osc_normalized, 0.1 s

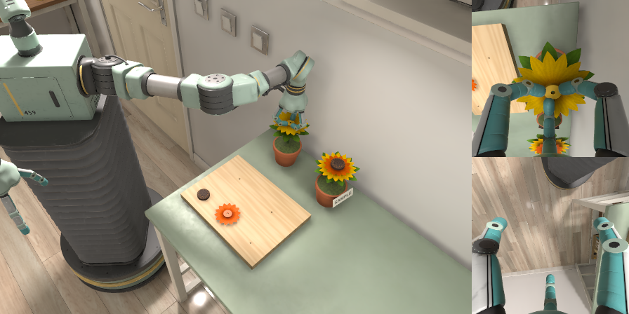R 450 44 302, 0 0 -100, 0 100 0, 142, tips 0 -82 147, 71 41 147, -71 41 147. L 69 783 186, 0 0 -100, -91 42 0, 20, tips 0 23 133, 14 -9 133, -12 -9 132. Base. Camera 986 568 1066, -66 2 -75, 3 100 0

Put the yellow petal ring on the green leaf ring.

[0.000, 0.000, 0.000, 0.000, 0.000, 0.000, -1.00, 0.000, 0.000, 0.000, 0.000, 0.000, 0.000, 0.000, 0.000, 0.000, 0.000, 0.003, -0.025, 0.000, 0.000, 0.000, 0.92, 0.000, 0.000, 0.000, 0.000, 0.000, 0.000, 0.000, 0.000, 0.000, 0.000, 0.000, 0.000]
